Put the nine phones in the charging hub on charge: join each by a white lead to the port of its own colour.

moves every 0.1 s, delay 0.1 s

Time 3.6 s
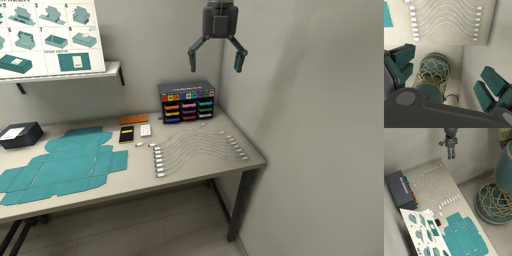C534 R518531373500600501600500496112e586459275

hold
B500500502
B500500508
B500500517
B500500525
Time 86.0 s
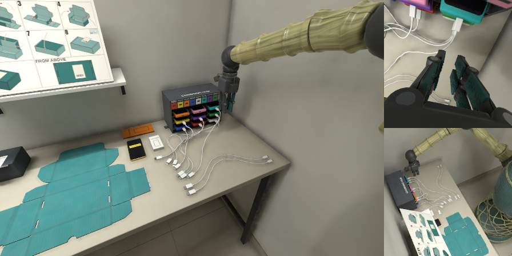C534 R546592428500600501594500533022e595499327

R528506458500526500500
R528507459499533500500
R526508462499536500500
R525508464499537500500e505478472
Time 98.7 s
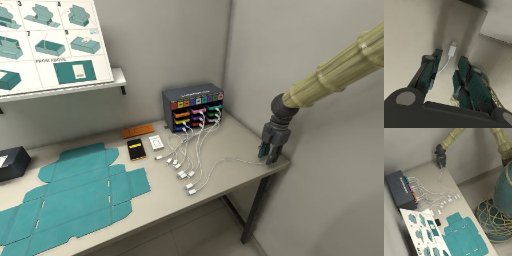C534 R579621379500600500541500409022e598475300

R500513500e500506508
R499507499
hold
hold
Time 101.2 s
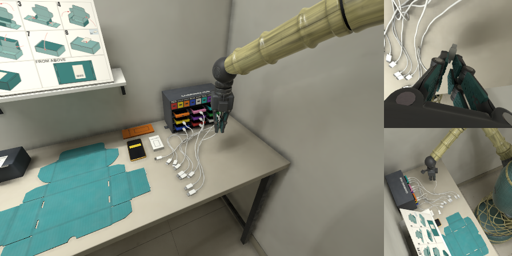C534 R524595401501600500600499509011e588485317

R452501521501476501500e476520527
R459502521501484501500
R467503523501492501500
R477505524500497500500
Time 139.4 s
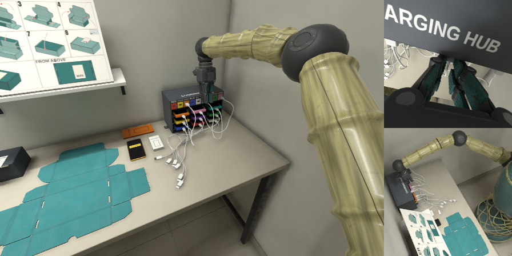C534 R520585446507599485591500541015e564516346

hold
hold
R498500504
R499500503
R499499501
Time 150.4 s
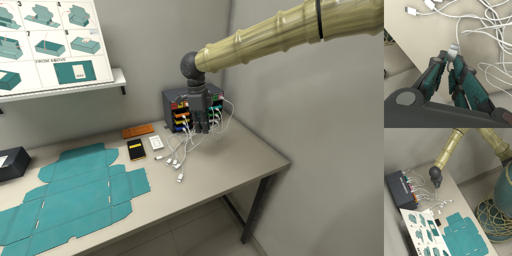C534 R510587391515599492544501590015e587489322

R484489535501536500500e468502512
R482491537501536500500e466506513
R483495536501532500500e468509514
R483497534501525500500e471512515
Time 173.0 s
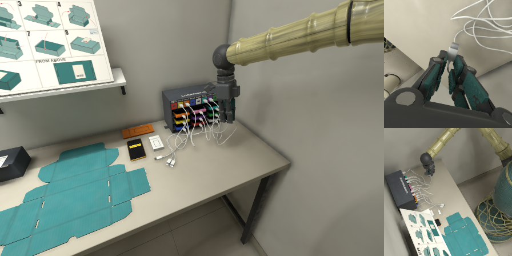C534 R541584409512598487570501572015e602495321

R512494553501531499500e476513523
R508497550501526499500e475517525
R504500546501520499500e475519525
R499502540501511500500
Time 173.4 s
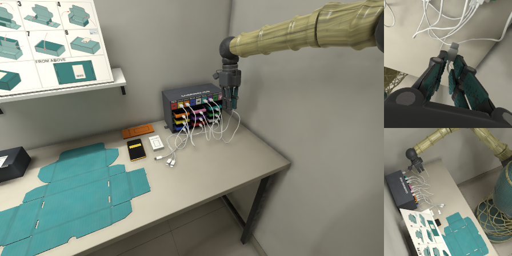C534 R544583428507598484590500544015e592503331

R494502535501503500500
R490504529
R488505525
R489505522
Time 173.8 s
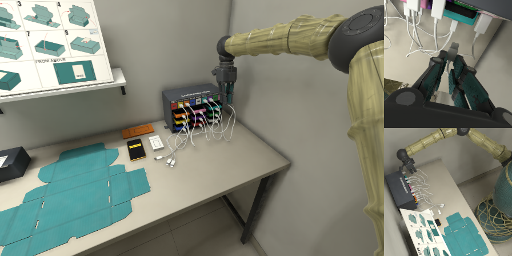C534 R541584442507598484591500541015e581511340

R491504518
R495502509
R498501502
hold
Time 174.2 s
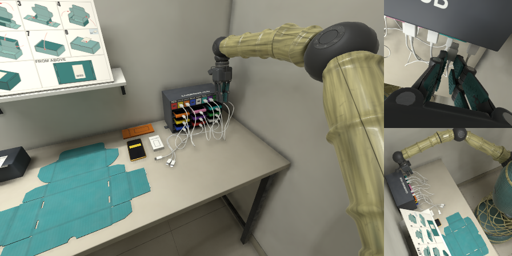C534 R539585447507599484591500541015e576515344

hold
R496500502
R494499504499500499500
R495499505
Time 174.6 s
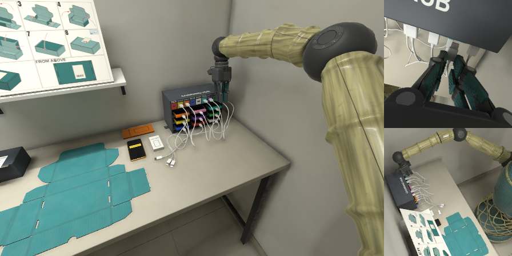C534 R538585448507598484591500541015e574516345

R496500504
R499500502
hold
hold
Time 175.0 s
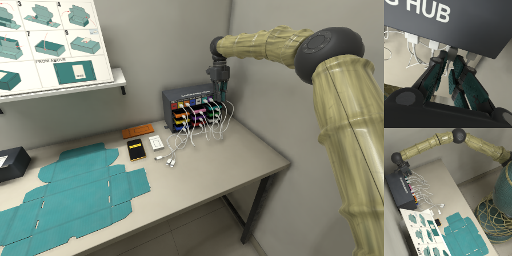C534 R537585449508598484591500541015e572517345

hold
R499500500
R499500502
R498501503
R497501504
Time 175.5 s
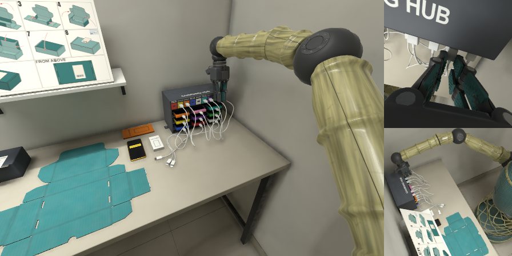C534 R537585450508598483591500541015e572518346

R497500505
R497500506
R496500507501500501500
R496500508502500501500
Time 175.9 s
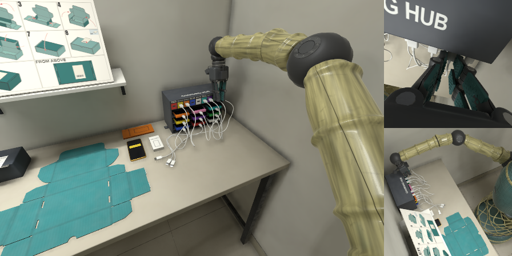C534 R536585452508598483591500541015e569521348

R496501508503500501500
R496500506503500501500
R497500506
hold
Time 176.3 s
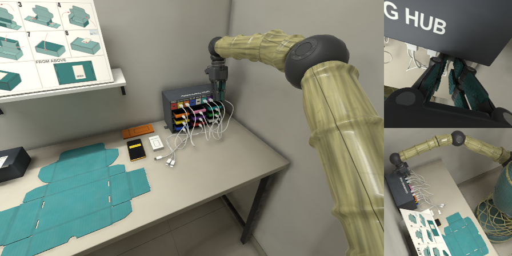C534 R535585452507598484591500541015e568521348

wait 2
R497500504
R498500502
R499500501e507498498
R499500500
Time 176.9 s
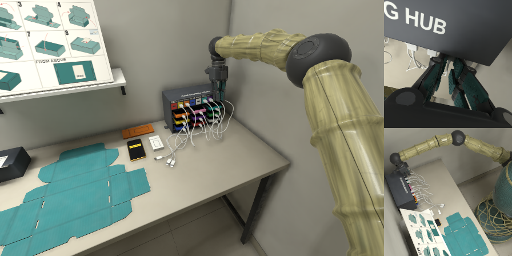C534 R536585452507599485591500541015e570520347

hold
R500499499
hold
hold
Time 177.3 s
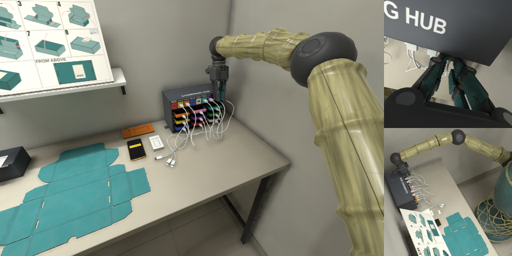C534 R536585451507599485591500541015e572519346

R500499499500500500510
R500499499500500500507
hold
R500500500
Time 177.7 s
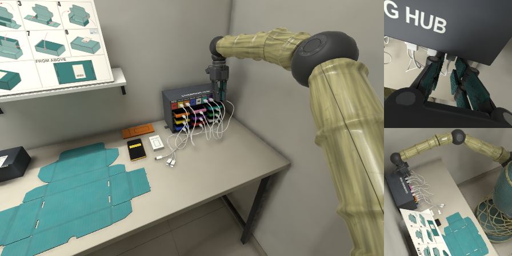C534 R536585451507599485591500541022e572519346

R500496499
R500489495
R504484485
R510484473
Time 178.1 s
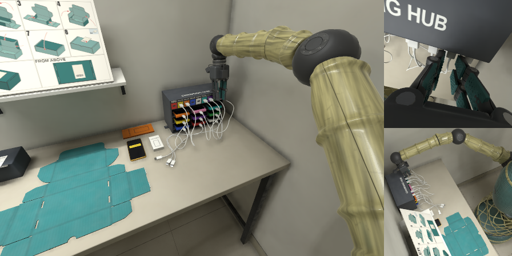C534 R537582448507599486591500541022e574515344

R506488463500498500500
R491494458500496500500e523472477
R476499459499488500500
R468502462498476499500
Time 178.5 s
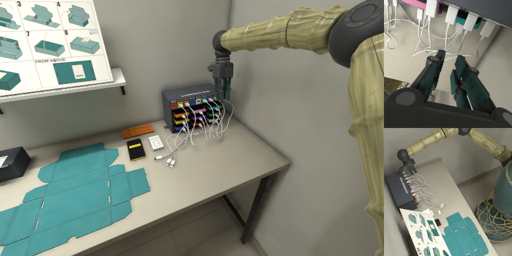C534 R534578431508599487587499549022e583502334

R465503466497468499500
R465504468497465499500e496493496
R468504471498464498510e497494497
R470504472498464498500e496494497
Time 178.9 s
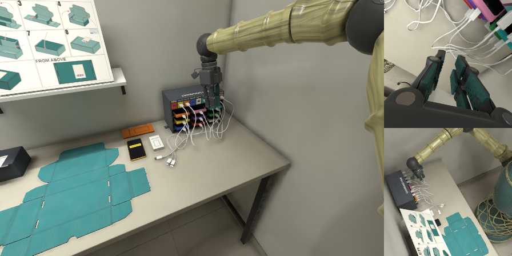C534 R519580417518598490551499586023e582498331

R469504473499463498500e495495497
R470504475499463498500e496496497
R471503475499463498500e497496497
R472503475500463498500e499496497
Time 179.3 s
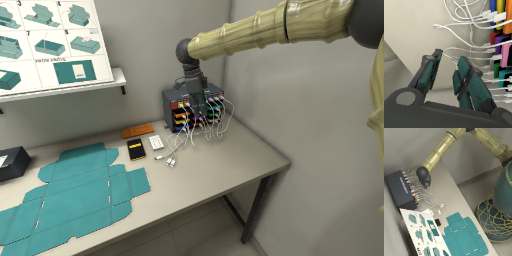C534 R506582405524597501496500600032e580495329

R472503476500464498500e500497498
R472504476500464498500e500497498
R471507475500464499500e501499499
R471510475501464499500e502502501
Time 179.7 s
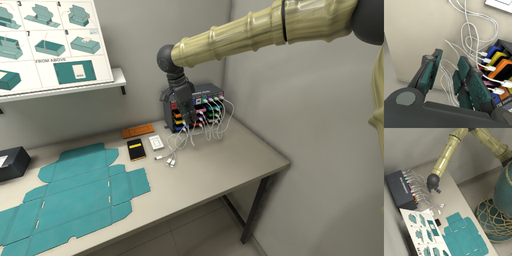C534 R495584396523596514449500586032e580494328

R474517477502464499500e503506504
R477528480502464499500e505511508
R484536486501466499500e507517512
R491541493501469500500e511521514
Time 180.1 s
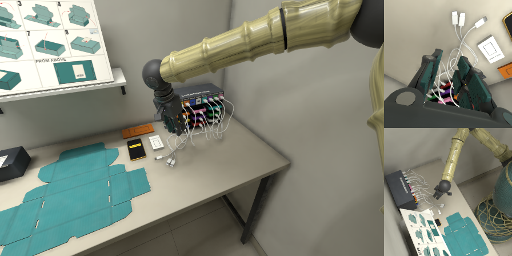C534 R483596386513595528408500540032e581498331

R496542497501476500500e510522514
R499540499501486500500e505520513
R500535500500493501500
R500526500
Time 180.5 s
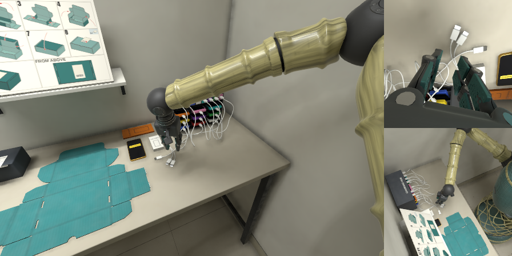C534 R482611385506595532401500516032e583507337

R501516500
hold
hold
hold
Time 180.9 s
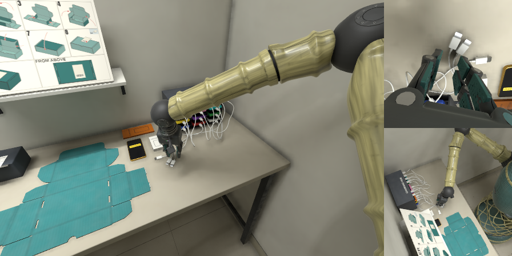C534 R482617385505595532401500515032e583508338

R502504505500501500480
R503507510
R503510511e500509506
R502510508e500509506
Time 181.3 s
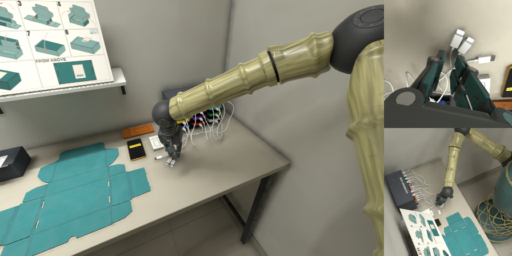C534 R483619388505595532401500516012e583510340

R501510504e499506504
R500509501e498504503
R500505499e499503502
R500502499500500500510
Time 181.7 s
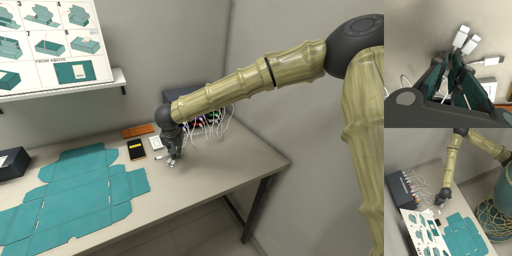C534 R483624390505595532401500516012e582513341

hold
hold
hold
R500502500500500499500
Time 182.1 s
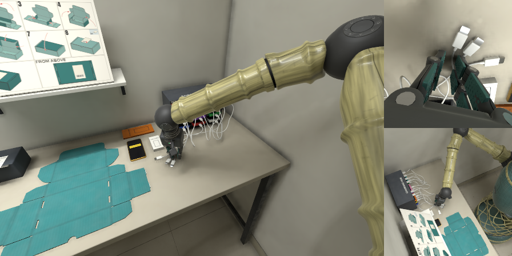C534 R483623390505595532401499516022e583513341

R499502497500502499500
R498502493500504499500
R497502491500504500500
R497502491500504500500
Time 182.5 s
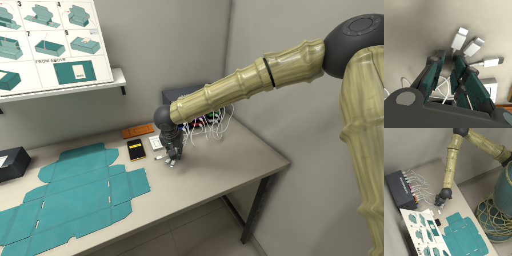C534 R483623388506595532402499521022e581512341

R498502491499503500500
R498502491496501500500
R498503492494500501500
R499503494492500501500e508512505
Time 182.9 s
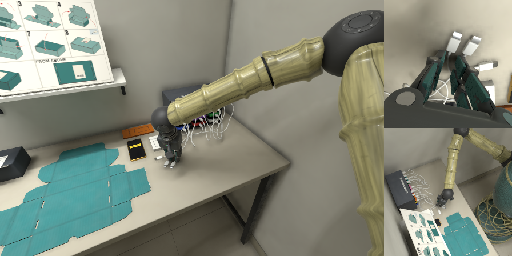C534 R482624384506596527403499523022e581512341

R499503495491499501500
R499503497492499502500
R499502499495500501500
hold
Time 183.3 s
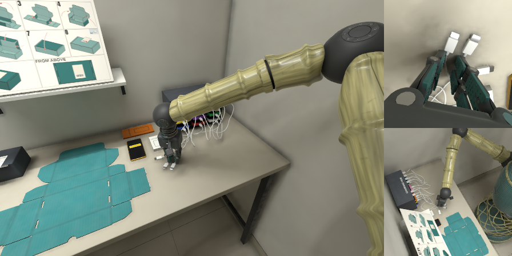C534 R482624383503599517403499523022e584516343

hold
hold
hold
R500500499500500500510
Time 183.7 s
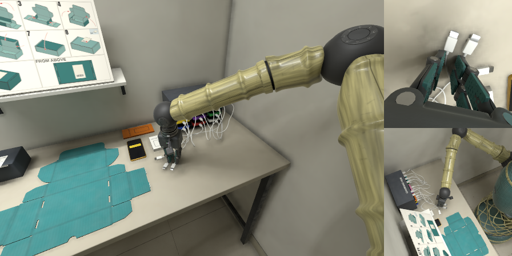C534 R482624383503599516403500523022e584517343

R500494498
R501487495
R502485490500501499500
R502488486500502499500
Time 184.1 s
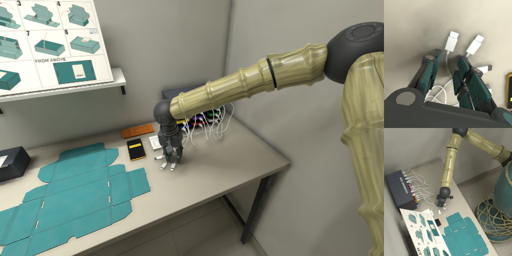C534 R482620382503599516403500523032e585513340

R501493490500502500500e504496497
hold
hold
hold
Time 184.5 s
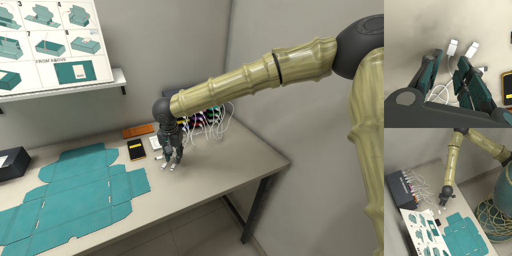C534 R483618378504599516403500525032e586512340

R500507500500500500492
R500514500
R500516500
R500512500
